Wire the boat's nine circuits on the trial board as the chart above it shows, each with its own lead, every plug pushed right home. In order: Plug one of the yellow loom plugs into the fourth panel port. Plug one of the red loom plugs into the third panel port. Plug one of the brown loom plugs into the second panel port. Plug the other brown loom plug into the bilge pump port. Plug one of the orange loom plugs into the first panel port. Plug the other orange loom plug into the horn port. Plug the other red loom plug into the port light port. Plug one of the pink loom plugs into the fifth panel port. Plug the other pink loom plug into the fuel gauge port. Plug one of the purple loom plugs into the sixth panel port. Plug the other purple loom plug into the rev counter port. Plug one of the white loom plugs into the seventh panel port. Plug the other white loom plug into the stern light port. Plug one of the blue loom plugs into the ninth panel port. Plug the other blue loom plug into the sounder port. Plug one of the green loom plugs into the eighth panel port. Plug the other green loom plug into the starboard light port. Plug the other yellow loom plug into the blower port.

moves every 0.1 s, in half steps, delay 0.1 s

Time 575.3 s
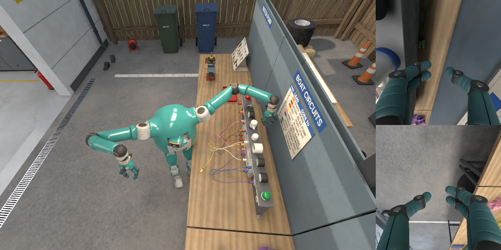C551 R393759358499598478600500497028t500477645i512522647m488522647e333725407 L644788467504599490600496504027t500523645i512478646m488478647e581731516

L498612499501500512500
L496608500502500510500
L491606500501500507500
L488596501
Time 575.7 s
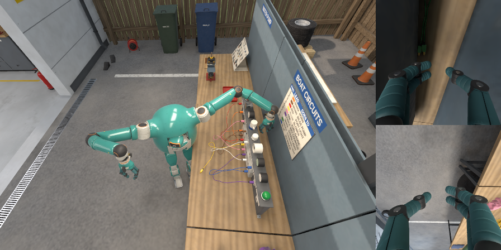C551 R393759358499598478600500497028t500477645i512522647m488522647e333725407 L644812467496600491600505504027t500523645i512478646m488478647e585732509

L486586502
L488576503
L490560502
L494540499
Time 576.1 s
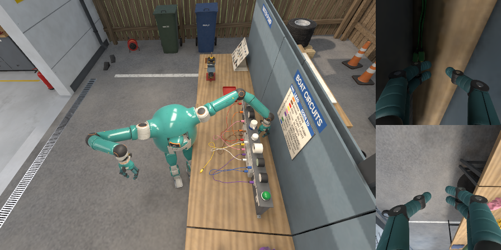C551 R393759358499598478600500497028t500477645i512522647m488522647e333725407 L641831468495599491600505504027t500523645i512478646m488478647e587734504

L496518498
L499504502
hold
L500500500
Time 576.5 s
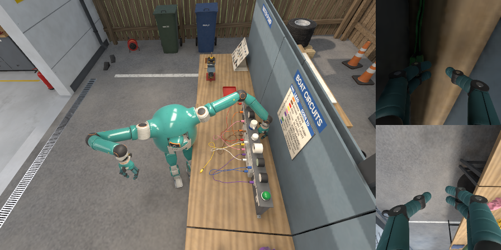C551 R393759358499598478600500497028t500477645i512522647m488522647e333725407 L640834468495599491600505504027t500523645i512478646m488478647e588734502

hold
hold
L499500497
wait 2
Lm500496500
Lm500483501
